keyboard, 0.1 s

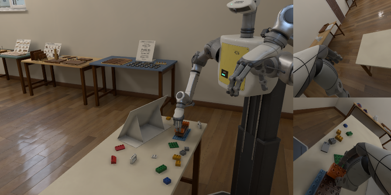R 222 831 1594, 0 100 -1, -40 -1 -91, 26, tips 15 29 134, 26 71 135, 7 72 135, -11 46 60. L 316 250 749, 0 100 0, 95 0 32, 104, tips 9 10 133, 25 -112 135, 6 -113 135, -11 -113 131. Base. Camera 917, -1 34 94, 100 2 0

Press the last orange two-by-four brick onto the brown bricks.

R> f3 x15 thumb -1 0 0
